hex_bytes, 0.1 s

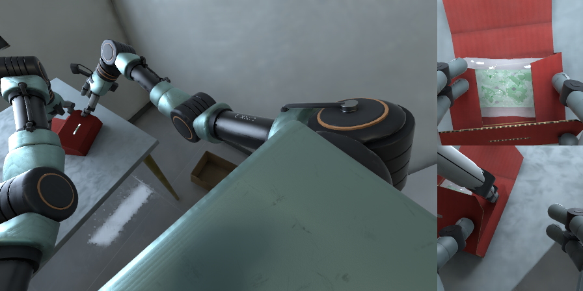R -461 484 451, -74 64 -20, -26 0 97, 76, tips 0 -47 145, 12 46 147, -12 46 147. L -520 500 363, -33 94 5, 27 4 96, 86, tips 0 52 145, 12 -51 147, -12 -51 146. Base. Camera 1336, 0 87 50, 100 0 0

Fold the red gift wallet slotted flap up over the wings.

7EF80D8208008008006A980080080080080080080080080080080080080080080050C800800800800800800800800800800800800
